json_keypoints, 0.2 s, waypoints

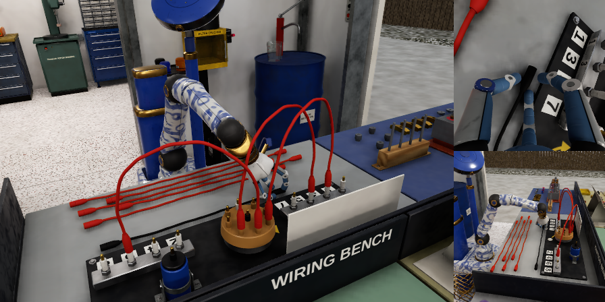R 523 189 22, 5 54 -84, 100 0 6, 31, tips 0 -25 147, 21 12 147, -19 9 145. Base. Camera 1258 -283 592, -82 36 -45, 42 91 -4
{"arm": {"points": [517.3, 124.8, 122.8, 498.1, 189.0, 20.1, 548.7, 189.1, 23.1], "thumb": [0.0, -24.6, 146.9], "index": [21.2, 12.4, 146.9], "middle": [-18.7, 9.5, 145.4]}, "base": [0.0, 0.0, 0.000]}

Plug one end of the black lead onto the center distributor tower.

{"arm": {"points": [520.6, 124.3, 116.3, 504.7, 188.9, 14.2, 547.6, 189.1, 16.6], "thumb": [0.0, -18.6, 146.9], "index": [16.2, 9.4, 146.9], "middle": [-15.7, 9.4, 146.4]}, "base": [0.2, 0.0, 0.000]}
